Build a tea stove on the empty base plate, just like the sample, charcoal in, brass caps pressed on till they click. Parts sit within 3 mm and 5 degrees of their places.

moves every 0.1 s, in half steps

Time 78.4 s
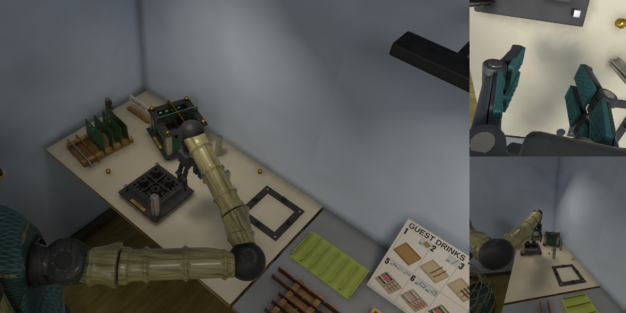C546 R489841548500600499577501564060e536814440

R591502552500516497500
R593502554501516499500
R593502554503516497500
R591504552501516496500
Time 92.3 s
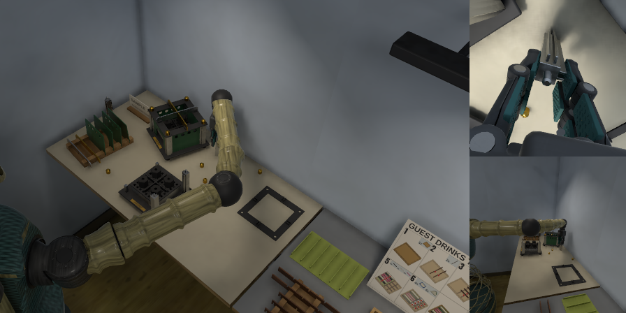C546 R512864619500600500596500474027e518800498

hold
hold
R497468500
R493438496
R464432476500504500500
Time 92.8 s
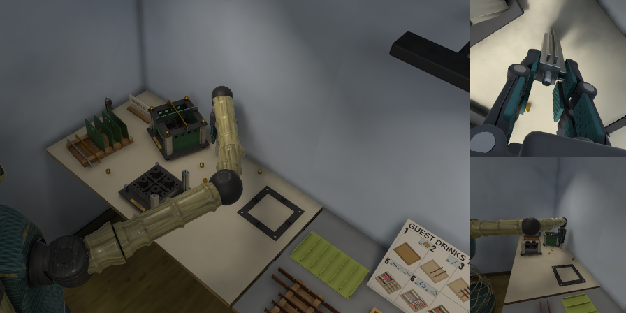C546 R512857619500600500596500474027e518798498

R433442454500510500500e518488464
R417452445500512500500e521498461
R413458443500510500500
R413464443499510501500
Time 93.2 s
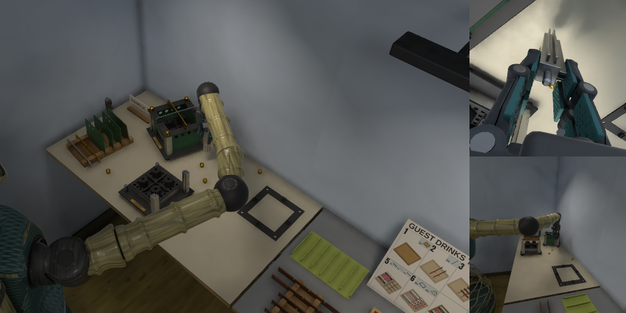C546 R496847608501600501594499466027e522796489

R414466442499512501500
R414468442499512501500
R417470442499510501500e508498480
R420470442499510501500e507500484
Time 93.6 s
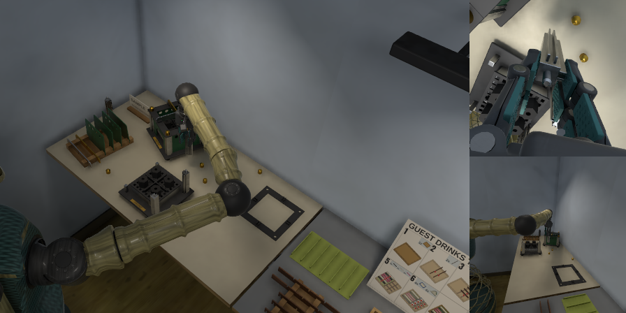C546 R478840595502600501591499458027e525794484

R419470440499512501500e504494487
R413468443499512501500e501490493
R411470442499512501500e499490499
R411474442499512501500e499488499
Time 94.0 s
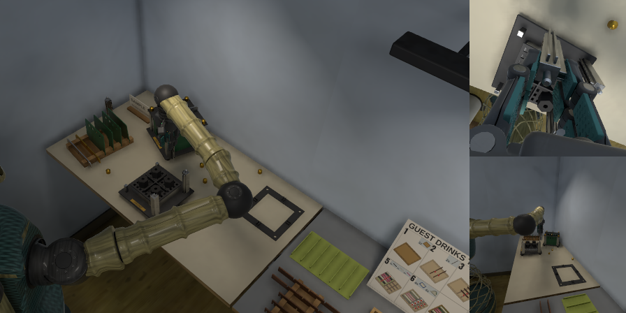C546 R460833582502600501587499450027e525793481

R413476440499512501500e496488504
R413480440499512501500
R411486439499510501500
R411494439499510501500
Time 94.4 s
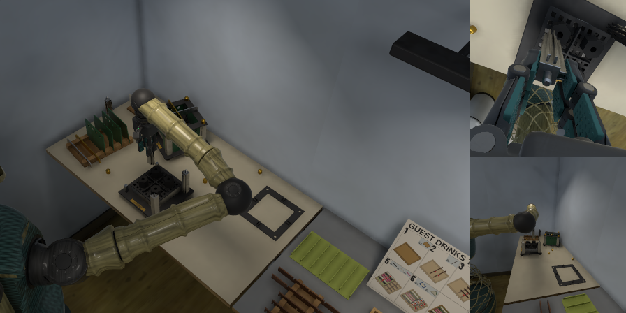C546 R441830569502600500582499443027e524789482

R413506440499512501500
R419528446499512501500e489498523
R427548452499510501500
R451564467499506501500
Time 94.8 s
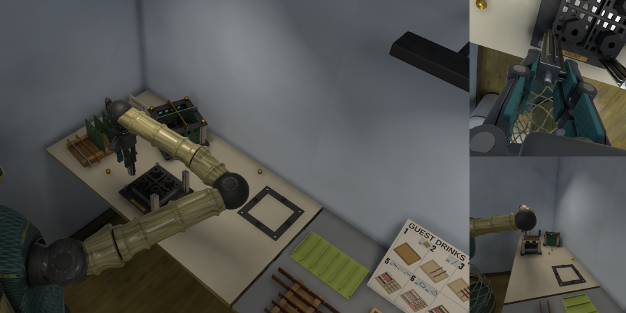C546 R424835557502600500577499436027e522788487

R476564482
R489540492499502501500
R496514496
hold
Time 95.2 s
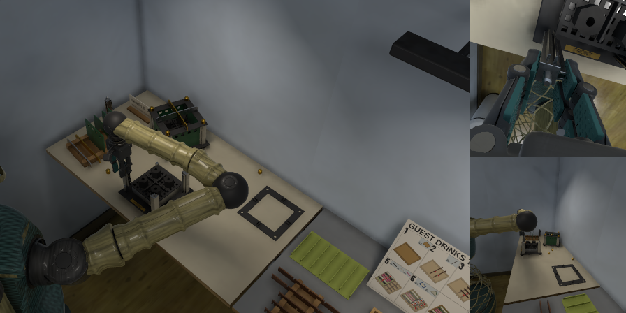C546 R421845554501600499576499435027e522790488

hold
R494502503
R492508503
R492510500501498499500
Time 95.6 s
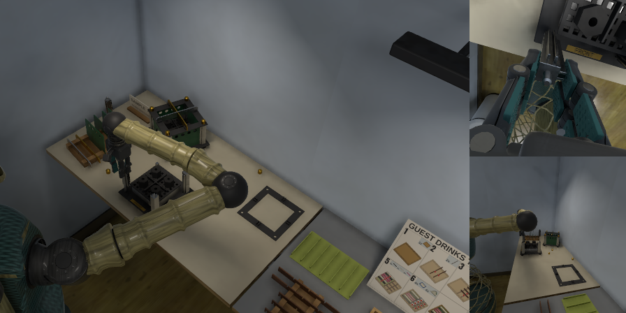C546 R420845555501600499576499435027e521789489

R496510499
R499510499500500500500
R500512500
R500516500
